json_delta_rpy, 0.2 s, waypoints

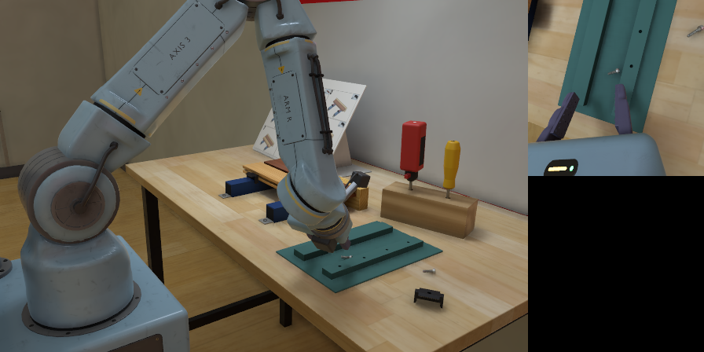R 488 -98 58, 63 29 -72, 39 -92 -3, 57. Base. Camera -52 -665 431, 52 80 -31, 84 -55 0

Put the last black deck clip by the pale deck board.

{"arm": {"position": {"x": 5.5, "y": -52.7, "z": -1.8}, "rotation": {"roll": 0.8, "pitch": -2.3, "yaw": 2.7}}, "base": {"forward": 0.0, "left": 0.1, "turn_left": 0.0}}
